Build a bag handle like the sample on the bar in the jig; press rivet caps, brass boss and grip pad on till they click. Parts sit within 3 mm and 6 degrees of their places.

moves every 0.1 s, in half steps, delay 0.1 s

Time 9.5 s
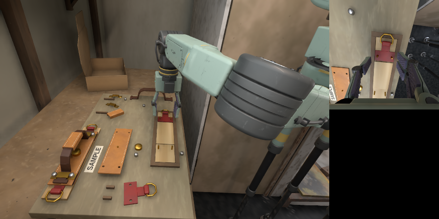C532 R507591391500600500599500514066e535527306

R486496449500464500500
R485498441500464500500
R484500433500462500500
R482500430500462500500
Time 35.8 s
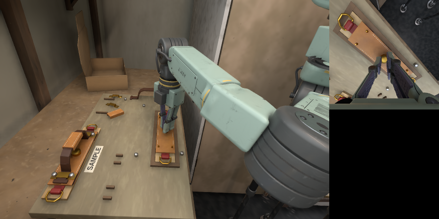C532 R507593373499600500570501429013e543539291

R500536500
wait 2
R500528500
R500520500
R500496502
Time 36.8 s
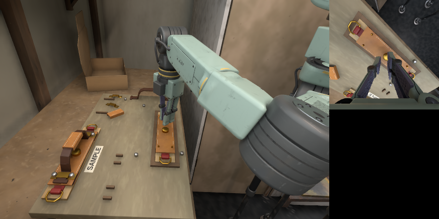C532 R507584377500600500565500424020e542537293

R476478591500532500500
R474490604500532500500
R472498610500532500500
R473502612500532502500
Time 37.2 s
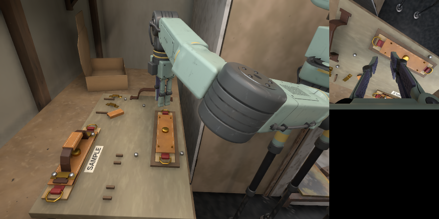C532 R501579397501600499546499411033e530532310

R472500610502532502500
R472500608502532502500
R474500606502532502500
R476502589500532502500
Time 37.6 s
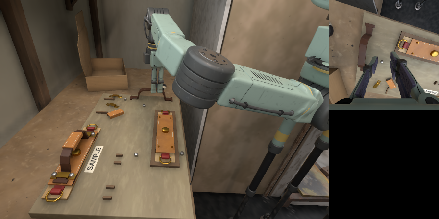C532 R495580421501600500523499403033e520533333

R480502575500530502500
R487504548502522502500
R493506523502514502500
R497510506
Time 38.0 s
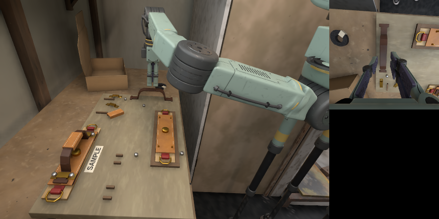C532 R492580435500600500504500400033e518534349

R498514502
R500510500
R500504500
hold
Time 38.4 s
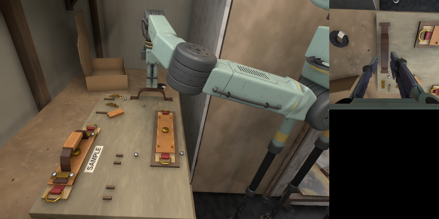C532 R492582436500600500502500400033e517535350

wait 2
R500506498
R500512496
R500522496
R500530498
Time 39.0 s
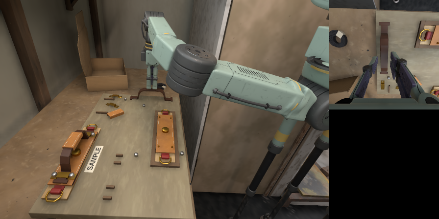C532 R492584435500600500502500400033e517535349

R500526500
R500514502
R502506502
hold
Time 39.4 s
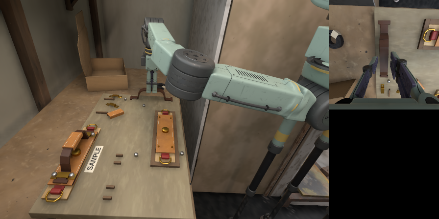C532 R492588435500600500502500400033e517538349

hold
R500500500500500500467
hold
hold
hold
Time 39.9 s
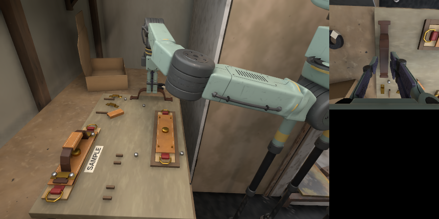C532 R492589435500600500502500400029e517538349

hold
hold
hold
hold
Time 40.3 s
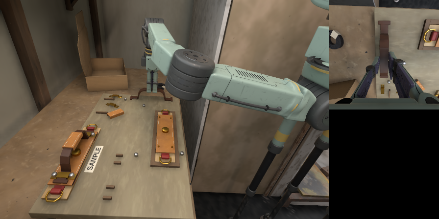C532 R492589435500600500502500400021e517538349

hold
hold
R500494500
R500484498500496500500
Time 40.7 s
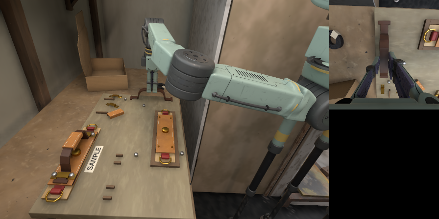C532 R492589435500600500502500400021e517538349

R500468496500486500500
R501458490500478500500
R506462479500470500500
R509474469500466498500
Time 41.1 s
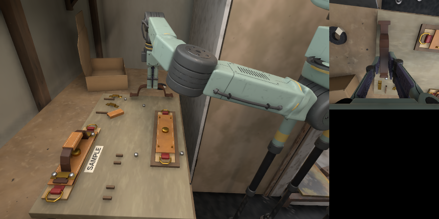C532 R492583434500600500512500401021e517535348

R509486457500464498500e506496461
R512496448500464500500
R515500440500464500500
R517498436500464498500
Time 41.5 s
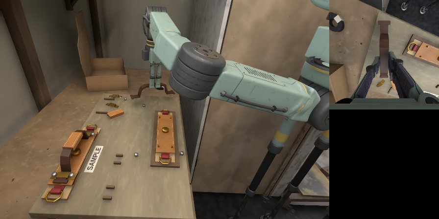C532 R494579425500600500538500407021e519533339

R517500434500464498500
R517502434498464498500
R517500434498464500500
R516500432498464500500
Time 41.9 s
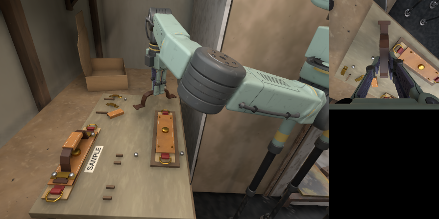C532 R498579411500600500562500421021e523531325

R517500434500464498500
R517500436500464498500
R517500434500464500500
R517498434500464500500
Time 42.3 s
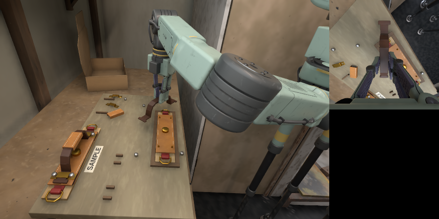C532 R502579396500600500581500441021e530530311

R517498436500464498500
R515500436498464498500
R512500444498466500500
R511500452500464500500
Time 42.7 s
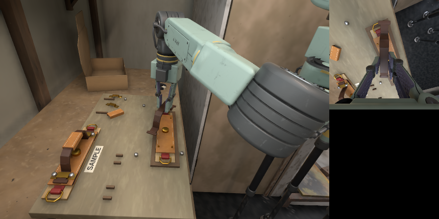C532 R505579382500600500594500466021e540529299

R510500465500464498500
R507500477500466498500
R503504488500474500500
R499506494500484500500
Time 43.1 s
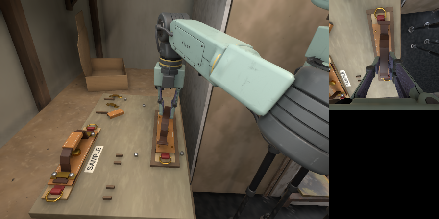C532 R507579374500600500600500492021e546527292

R500510498
R500514500
hold
hold
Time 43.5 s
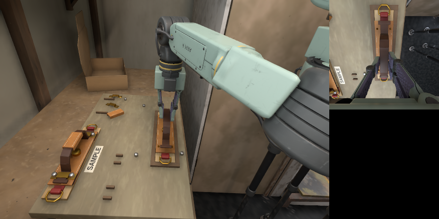C532 R507581373500600500600500499021e547527292

hold
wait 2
R500502502
R500506502
R500512502
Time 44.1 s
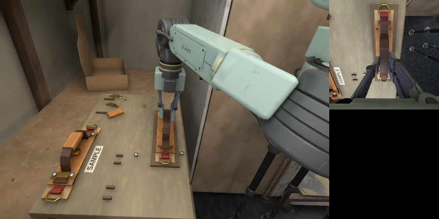C532 R507582373500600500600500499021e547527292

R500516500
R500514500
R498510500
hold
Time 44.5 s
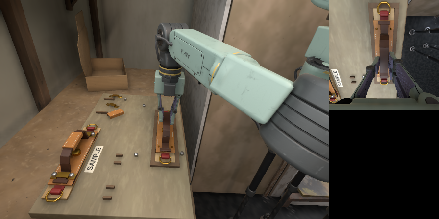C532 R507585373500600500600500499021e546529292

hold
hold
R500500500500498500510
hold
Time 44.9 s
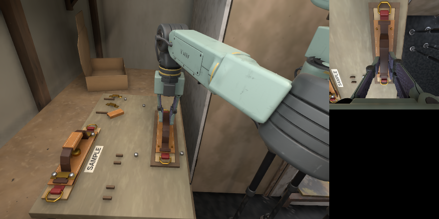C532 R507585373500600500600500499021e546529292

hold
hold
hold
hold
R500494500
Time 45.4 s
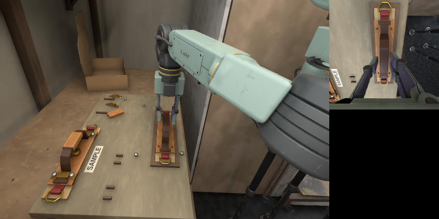C532 R507585373500600500600500500031e546528292

R500482500
R500464500
R502454500
R502462500
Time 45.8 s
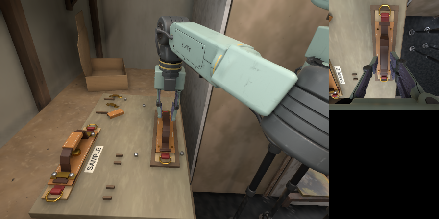C532 R507579373500600500600500500031e546527292

R500478500
R498490500
hold
hold
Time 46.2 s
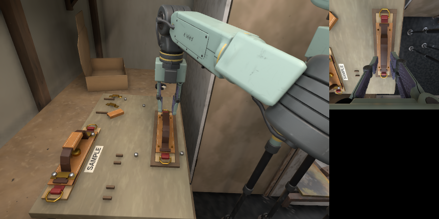C532 R507575373500600500600500500031e547524293

B501500500
B508498500
B518495500
B524494500
B518496500
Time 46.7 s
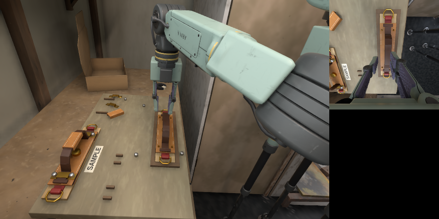C532 R502575373500600500600500500031e543524293

hold
hold
hold
hold
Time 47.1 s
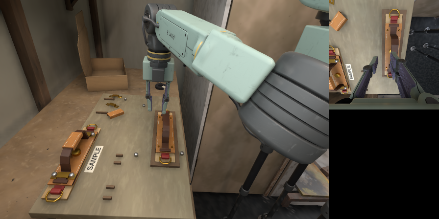C532 R499575374500600500600500500031e539524293

hold
hold
R496500504
R489500513500500500506
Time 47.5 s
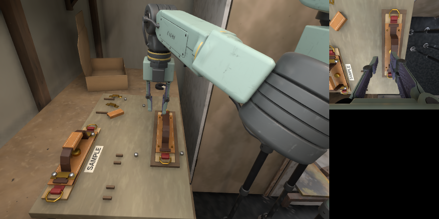C532 R499575374500600500600500500031e539524293

R475500531
R461500549
R445500569
R437500582
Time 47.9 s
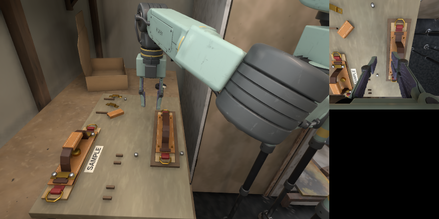C532 R492575382501600499600499500037e533523300

R435500586500498502500
R434500588
R431500586
R431500586502498502500
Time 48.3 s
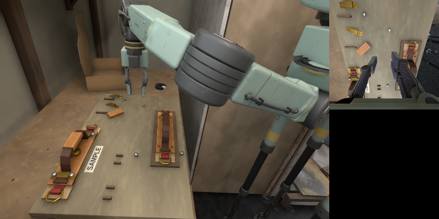C532 R478575401501600499600499501037e521523319

R432500588
R432502588
R433506586
R433512584
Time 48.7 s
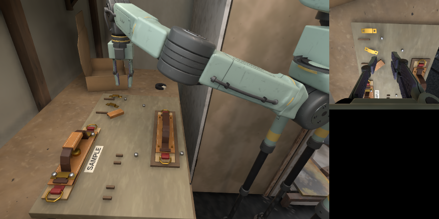C532 R463575420501600500600499502037e512526342

R442534573500498502500
R452554560
R468562538
R484560518
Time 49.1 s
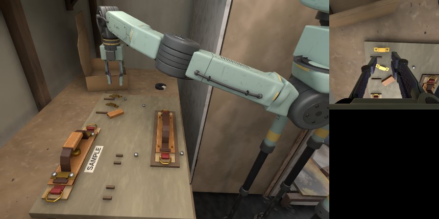C532 R451583435501600499600499503037e510532366

R493544507
R498524502
hold
hold
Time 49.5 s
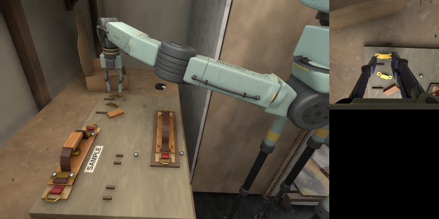C532 R450591436500600500600500503037e509537369

hold
R500500500
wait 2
R500504498
R500512498
R500522498
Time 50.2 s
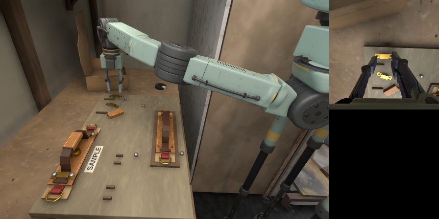C532 R450592436500600500600500503037e509537368

R500530500
R500526500
R500516500
hold
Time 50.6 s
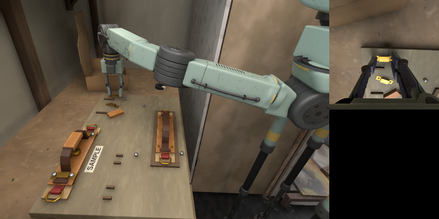C532 R450597436500600500600500503037e509540367

hold
R500500500500500500480
hold
hold
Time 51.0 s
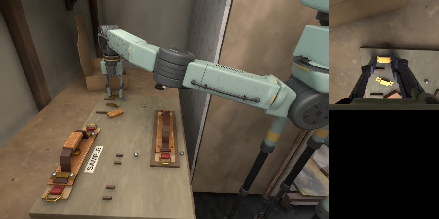C532 R450598436500600500600500503036e509540367

hold
hold
hold
hold
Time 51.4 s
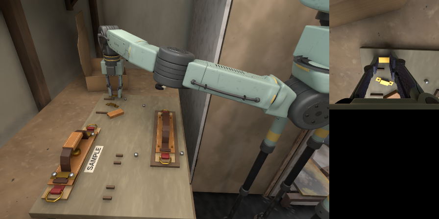C532 R450598436500600500600500503028e509540367

hold
hold
hold
R500494500
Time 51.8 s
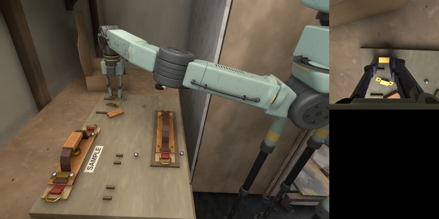C532 R450598436500600500600500503027e509540367

R502484498
R513464490
R526448481
R548442464
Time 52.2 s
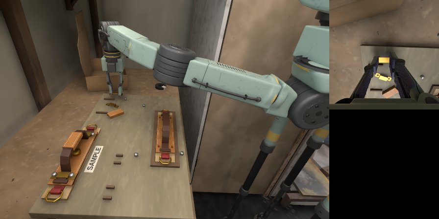C532 R452592434500600500600500503027e509538366

R567448448500502500500
R580466439
R585486434
R589498433500502496500
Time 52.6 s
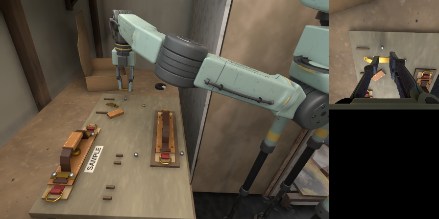C532 R467583423498600500600502502027e511530347

R587500434
R587500434
R591500431
R589500433500502498500
